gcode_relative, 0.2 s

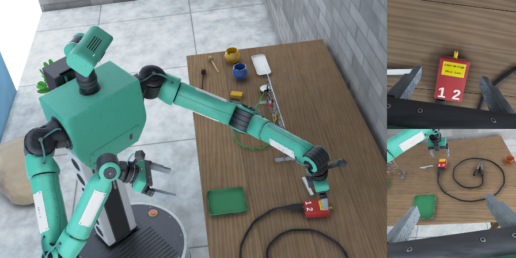R 519 -24 366, 47 69 -55, 85 -53 5, 110. L 771 477 83, 12 14 -98, 75 -66 0, 96. Camera 1469 -599 1562, -60 45 -66, 66 75 -10

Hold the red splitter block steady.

T2 G91 G1 X-0.8 Y-0.5 Z0.0
